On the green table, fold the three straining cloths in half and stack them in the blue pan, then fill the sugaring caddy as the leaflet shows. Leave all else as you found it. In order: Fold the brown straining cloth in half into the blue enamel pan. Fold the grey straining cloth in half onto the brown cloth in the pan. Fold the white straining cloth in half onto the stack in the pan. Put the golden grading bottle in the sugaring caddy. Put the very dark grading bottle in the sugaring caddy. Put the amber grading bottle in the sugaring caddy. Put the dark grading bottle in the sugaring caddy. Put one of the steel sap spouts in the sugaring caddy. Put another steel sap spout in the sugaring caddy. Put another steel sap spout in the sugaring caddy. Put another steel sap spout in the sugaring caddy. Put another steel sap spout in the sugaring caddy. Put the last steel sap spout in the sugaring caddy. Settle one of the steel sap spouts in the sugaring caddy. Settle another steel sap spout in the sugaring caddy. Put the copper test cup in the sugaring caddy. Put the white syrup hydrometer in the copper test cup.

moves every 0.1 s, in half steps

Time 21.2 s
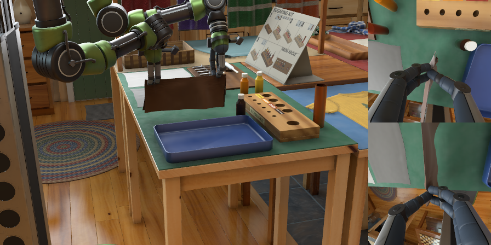C521 R470606635493595530521531407000t500496642i512506644m488507644e420564538 L526606648497599513522513403000t500504642i512494645m488494644e438557648

hold
hold
hold
hold
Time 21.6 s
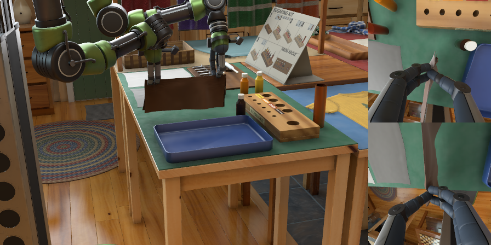C521 R470606635493595530521531407000t500496642i512506644m488507644e420564538 L526606648497599513522513403000t500504642i512494645m488494644e438557648

hold
hold
hold
hold
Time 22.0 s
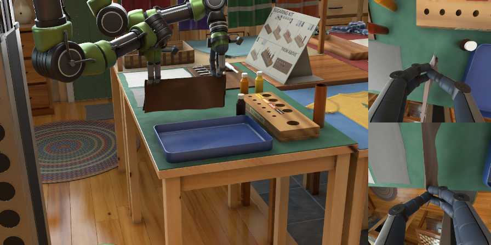C521 R470606635493595530521531407000t500496642i512506644m488507644e420564538 L526606648497599513522513403000t500504642i512494645m488494644e438557648

hold
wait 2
B501495500
B502483500
B503466500
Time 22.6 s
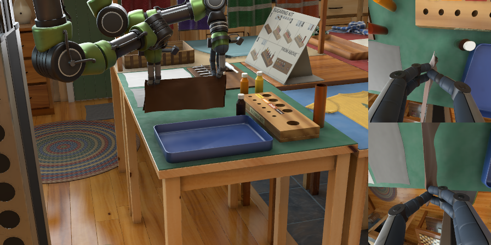C521 R471606634493595529521530407000t500496642i512506644m488507644e420564536 L527606646497599512522513403000t500504642i512494645m488494644e439557646

B504452500
B505445500
B505445500
B505451500
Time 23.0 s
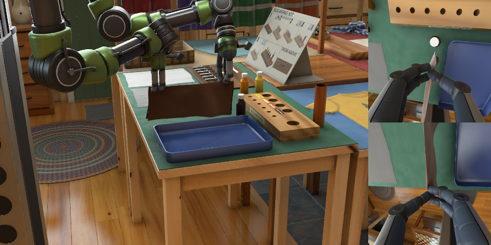C521 R475606611493595530521531407000t500496642i512506644m488507644e424564515 L531606623497599513522514403000t500504642i512494645m488494644e444557625

B504464500
B502482500
hold
hold
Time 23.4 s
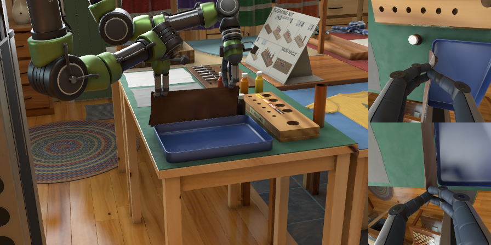C521 R478606602493595530521531407000t500496642i512506644m488507644e427564506 L534606614497599513522514403000t500504642i512494645m488494644e445557616

hold
hold
hold
hold
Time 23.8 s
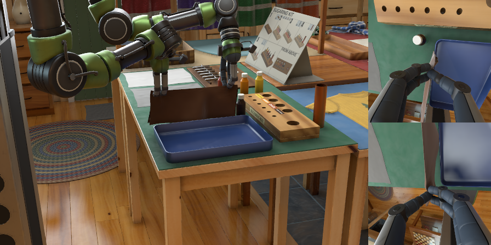C521 R477606604493595530521530407000t500496642i512506644m488507644e427564506 L533606616497599513522513403000t500504642i512494645m488494644e445557616

hold
hold
hold
hold
